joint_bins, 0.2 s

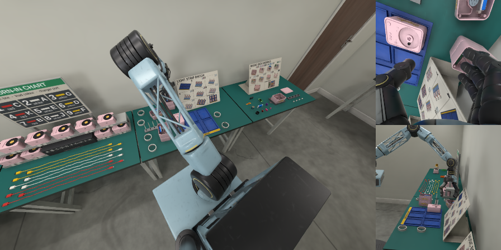R joints -12 48 -36 92 24 50 -34, 753 -191 965, -7 -12 -99, 100 4 -7, 97, tips 0 -61 176, 30 59 178, 0 59 178, -30 59 178. Torso joints 554. Camera 2 160 1697, 49 -34 -80, -57 -82 0

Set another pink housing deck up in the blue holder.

126 128 130 127 117 120 111 162 128 128 128 128 128 128 128 128 128 128 128 128 128
